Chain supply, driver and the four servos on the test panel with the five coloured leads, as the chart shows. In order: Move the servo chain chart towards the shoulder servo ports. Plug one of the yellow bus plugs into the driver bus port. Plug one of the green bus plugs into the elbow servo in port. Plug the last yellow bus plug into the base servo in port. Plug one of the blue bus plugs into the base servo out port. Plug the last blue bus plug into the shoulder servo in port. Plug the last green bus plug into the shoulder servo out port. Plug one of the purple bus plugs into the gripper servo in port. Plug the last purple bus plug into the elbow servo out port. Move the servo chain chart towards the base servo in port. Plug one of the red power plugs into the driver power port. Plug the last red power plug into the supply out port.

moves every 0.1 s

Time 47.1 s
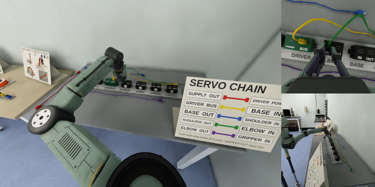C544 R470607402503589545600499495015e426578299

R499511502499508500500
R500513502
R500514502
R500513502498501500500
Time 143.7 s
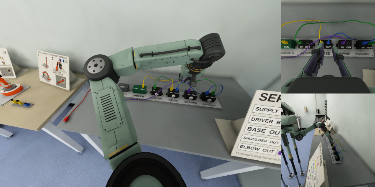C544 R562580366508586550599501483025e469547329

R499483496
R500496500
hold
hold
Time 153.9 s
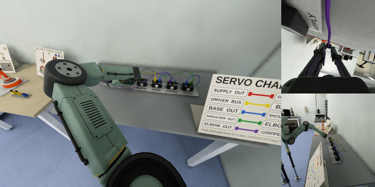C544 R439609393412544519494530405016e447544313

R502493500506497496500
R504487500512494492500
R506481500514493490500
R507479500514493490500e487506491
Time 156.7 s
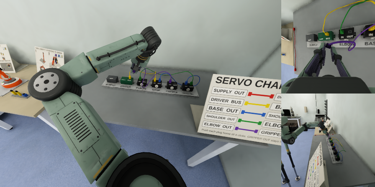C544 R494582392470583546590541484016e441549310

R522509505503496490500
R521511506503495490500
R519512507502495491500
R518514508501494491500
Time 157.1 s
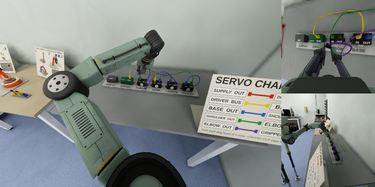C544 R503587394479586547596528492016e443554315

R515516509501494491500
R513517510501495491500e504512508
R511517512501494491500
R510518512501494491500
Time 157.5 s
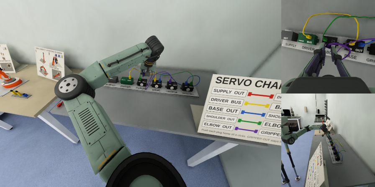C544 R508594399486588546599515501016e445560319

R507519513501494491500
R504519513501493492500
R502515511500493492500
R502511508500494493500
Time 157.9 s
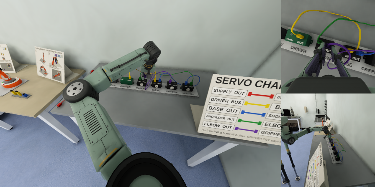C544 R510602404492589545599503511016e446567321

R501506504500496496500
hold
hold
R500504500
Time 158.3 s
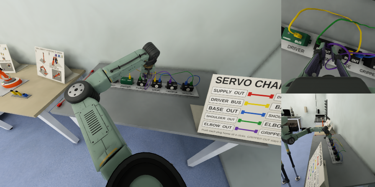C544 R510603405493589545599501514016e446569322

R501507500501499499500e499500499
R500507501e499500499
R499504503500500500500
R500503502
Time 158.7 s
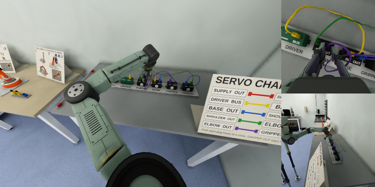C544 R510605406493589546599500514016e446569321

R501503501
R500503500
R500504500
R500504500499502500500
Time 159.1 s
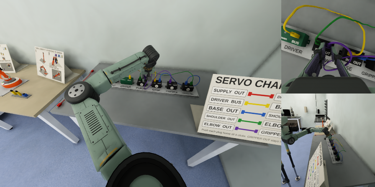C544 R510606406493588546599500514016e446570322

R499504500499504500500
R499504500499505500500
R499504500499505500500
hold
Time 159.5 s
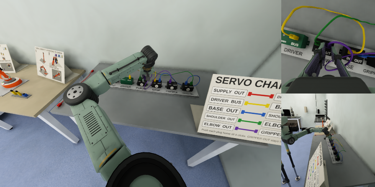C544 R510606406497589546600500507016e445571321

hold
R499505501499507500500
R498507501499514500500
R498510502499514500500
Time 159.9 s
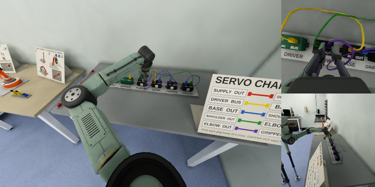C544 R509607406503589546600500495015e443573320

R498513502499510500500
R499513501498506500500
R499516501
hold
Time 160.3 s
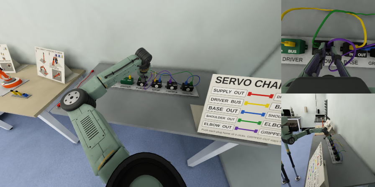C544 R509609406506589546599499487015e441576318

R500510502
R500504501499500501500e501496501
R499499500e500492499
R499498500e500496500
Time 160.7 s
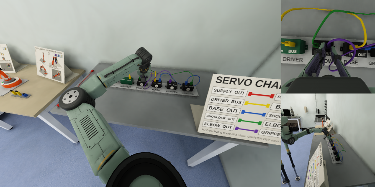C544 R509608406506589546599500487015e441573318

R499498500500499500500
hold
hold
R499498500500500500510
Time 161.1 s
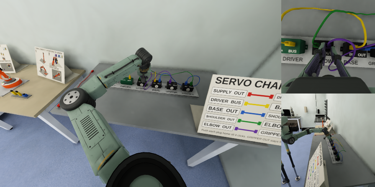C544 R509609406506589545599500488015e441575318

hold
hold
hold
R501497498
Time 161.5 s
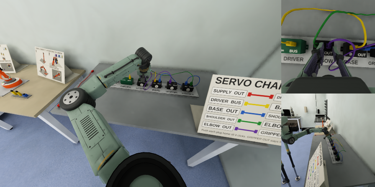C544 R509608406506589545599500488025e441575318

R500480491
R499463484501501500539
R502457486502506498500e495482492
R508460492502512497500e497489495
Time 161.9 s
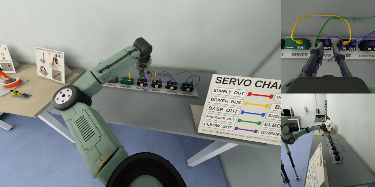C544 R510593401510588547598498482033e439569316

R515458494503515496500e501490499
R521455492503515496500e504487501
R525454489503515496500e508487505
R529457487503515496500e510488507
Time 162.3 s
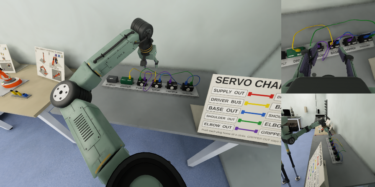C544 R519573396526584547591494460064e441564316

R533461486502515497500e513487509
R536464485502515498500e516488511
R539467483501515498500e519487512
R541471482500515498500e521488513
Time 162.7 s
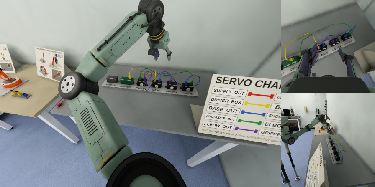C544 R535558389539582541579492440064e448558321

R543474481500516498500e524487514
R544476480500516499500
R544480479499515499500
R547481478498515499500
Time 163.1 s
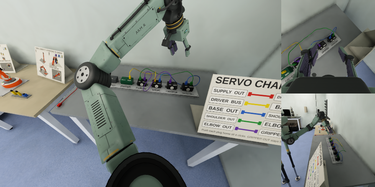C544 R555548380549582530563491423064e460553327

R547485479497515499500e533489513
R548487478496516499500e536489512
R548489477495515499500e539491512
R548491477495515500500e543493512
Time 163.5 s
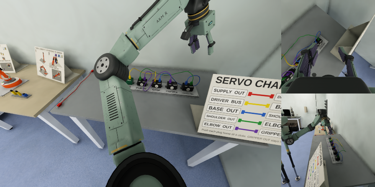C544 R576542370554583512544485411064e476548332

R548493478495515500500e544495510
R550495477494515499500e546496508
R549498477492515499500e547498506
R549500476492515499500e549500504
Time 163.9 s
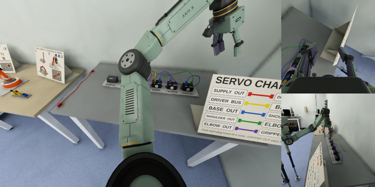C544 R597541360555583490522475406064e497546336

R548503477492515499500e550503502
R548505477491515498500e551505499
R547510478490514498500e549507496
R545514479490514498500
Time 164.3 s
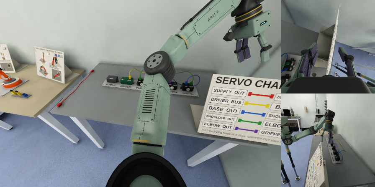C544 R618543350551579467500461408064e519547335

R535517483490515498500
R523518488491514498500
R511511494494508498500
hold
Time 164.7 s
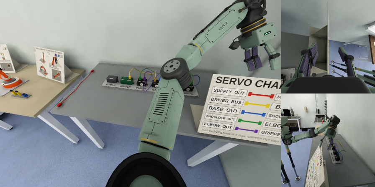C544 R627549345546573450484451414064e534552333

hold
hold
hold
R508513492
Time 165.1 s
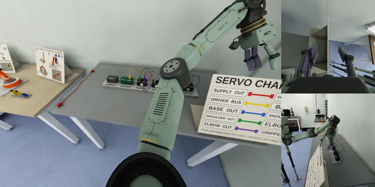C544 R627550345547573450485451414064e534552333

R516525484500500500480
R519530481
R517525483500500500467e497515504
R511518487
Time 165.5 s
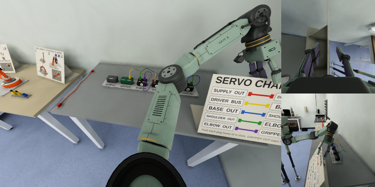C544 R634561337546573450485452414046e534560335

R506510493
R502504498
hold
hold
R500499501500500500470
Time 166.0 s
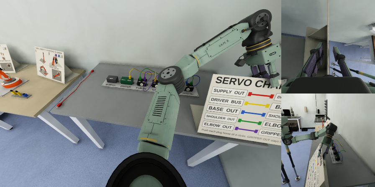C544 R635563336547573450485452414030e534562336

hold
R500500500
hold
hold
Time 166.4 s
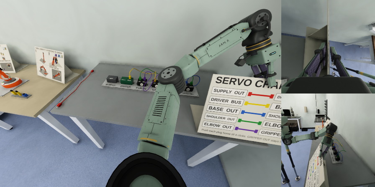C544 R635563336546573450485452414008e534562336

hold
hold
hold
hold
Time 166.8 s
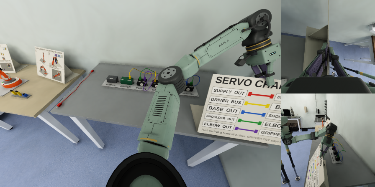C544 R635563336546573450485451414003e534562336

hold
R500499500
R500496500
R500491500
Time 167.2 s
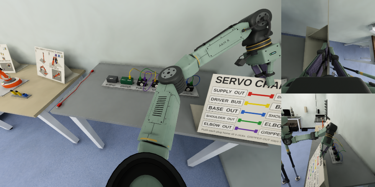C544 R635563336546573450485452414003e534561336

R500480499
R500473499
R500480499
hold
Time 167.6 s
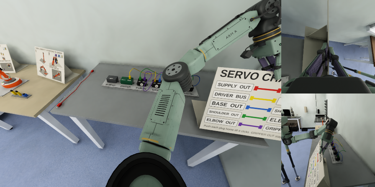C544 R635554336546574451485452414002e537556333

hold
hold
R483499503
R466499506e467507513
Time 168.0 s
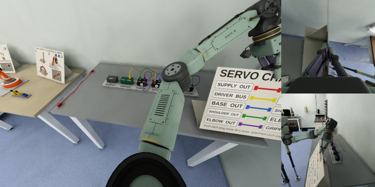C544 R633554337546574451484452414002e534557334

R453499510e457509515
R448499510e456510513
R445499510e453511510
R445500510e454511507
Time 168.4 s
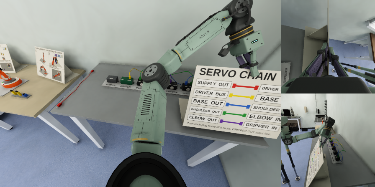C544 R612554341547573451485452413002e515561340

R443500511e456511505
R444500511e458511502
R445500510e460511500
R444500511e458509497
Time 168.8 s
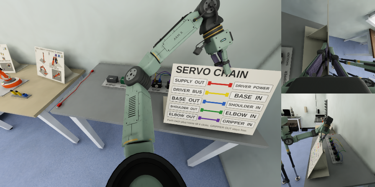C544 R588555345547574451485452413002e496566342

R445500510499500500500e454500493
R444501510e456501491
R445501510e461502490
R444501511e460497487
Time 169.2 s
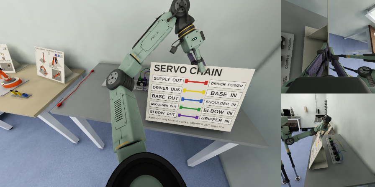C544 R564555350547573451485452414002e477566338

R445501511e463497486
R444502510e461495482
R446503510e465494482
R446503510e468493481
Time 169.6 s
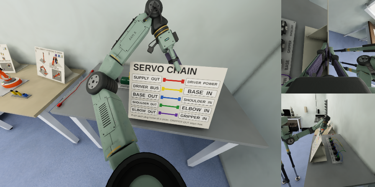C544 R540556354547573451485452414003e461565331

R446505510e468484477
R448507510e468476471
R457509508e475478474
R471510505500499501500e484486482
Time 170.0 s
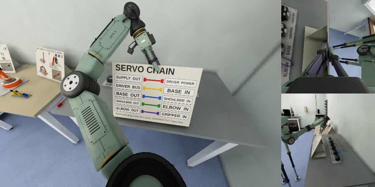C544 R518559358548573451484452414003e448557320

R486510503e492495491
R496507501
R500505500
R500504500
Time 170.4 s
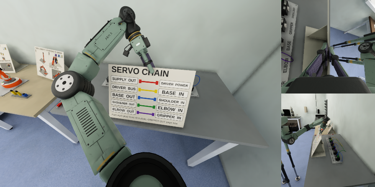C544 R515563359547573451486451414003e446556318

R500502500
hold
hold
R500501500500500499528
hold
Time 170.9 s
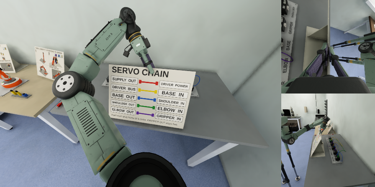C544 R515563359547573450485451414005e446557318

hold
hold
hold
hold
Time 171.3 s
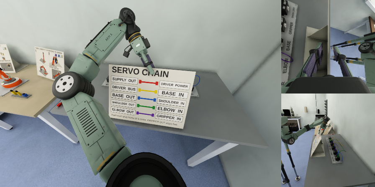C544 R515563359547573451485451414034e445557318

hold
hold
R496494504e502488498
R489482511e509460491
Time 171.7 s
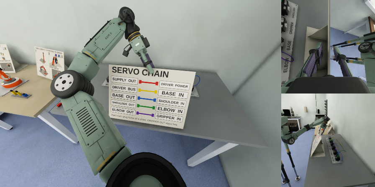C544 R513562360547573450485451414034e446555318

R485475515500500500496e519437484
R487478513e524440484
R492486508502500500500e519460488
R497495504e509482494
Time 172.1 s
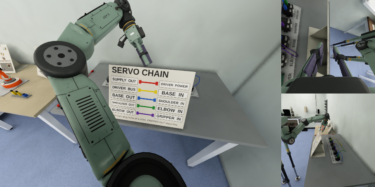C544 R509554365547573451485452414030e454533312

hold
hold
hold
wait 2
R499493502507500499500e495499493
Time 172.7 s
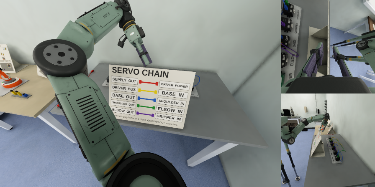C544 R509554365547573451485452413030e455532311

R498486503515500498500e488499488
R497483503518500497500e484501486
R497484504518500497500e484503487
R497484505518500497500e485504487
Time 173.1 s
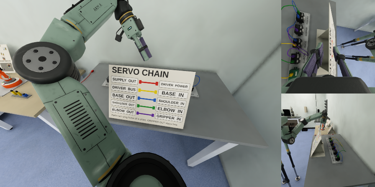C544 R508548367550581470484475404030e449532306

R497484504517500497500e486505488
R498490502511499498500e490505493
Re496503498
hold
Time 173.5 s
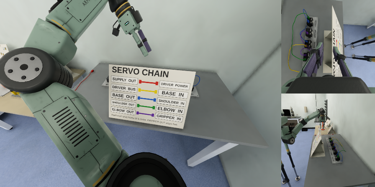C544 R507543368553584485484492402030e445533303

hold
R500500500
B500503500
B500508500
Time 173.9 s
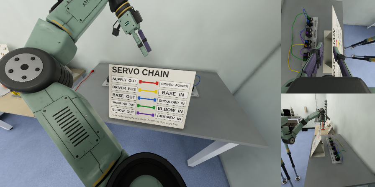C544 R507543368553584484484492402030e445533303

B499513500
B499517500
B499522500
B498526500
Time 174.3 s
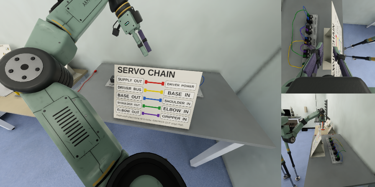C544 R507543368553584484484492402030e446533303

B498530500
B498534500
B498537500
B497539500
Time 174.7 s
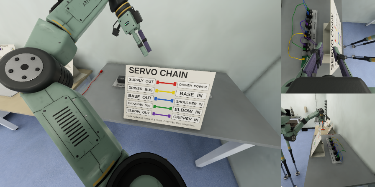C544 R507543368553584484484492402030e447533303

B497541501
B497542501
B497543500
B497543500
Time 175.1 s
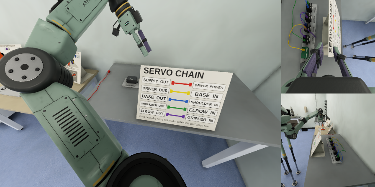C544 R507543368553584484484492402030e447533303

B498542500
B498540500
B497538500
B497536500
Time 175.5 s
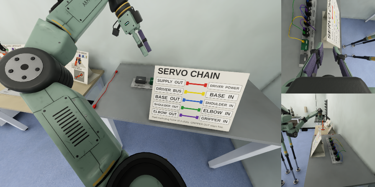C544 R507543368553584484484492402030e447533303

B498533500
B498529500
B499525501
B499520501
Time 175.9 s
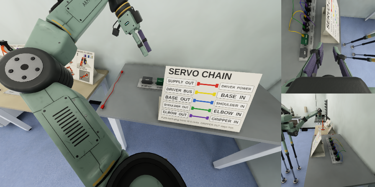C544 R507543368553583484484492402030e446533303

B499516500
B499512500
B499506500
hold
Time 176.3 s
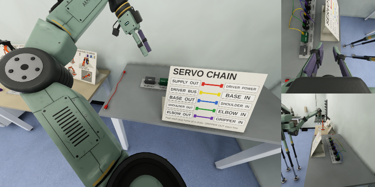C544 R507543368553583484484492402030e445533303

hold
hold
hold
R493503509506504503500e501507507
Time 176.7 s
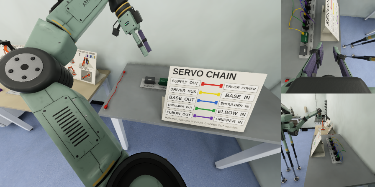C544 R506543369552584485483493402030e445533303

R486506518512507507500e502515514
R482510525514508508500e502516515
R480514528515509508500
R479516529516509508500
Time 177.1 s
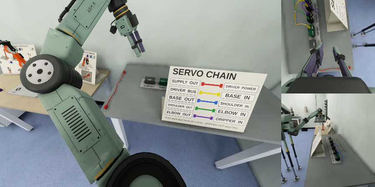C544 R498548380541591498470511405030e446539309

R478517528515508508500
R478517528515508509500
R479518528515508509500e495505498
R480519528516509508500e492507496
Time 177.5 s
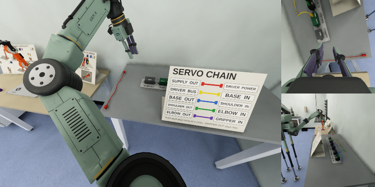C544 R489555392530594514456527414030e444542309

R480519527516509508500e490510495
R480520527516508508500e489511495
R481521527515508508500
R480521526515508508500
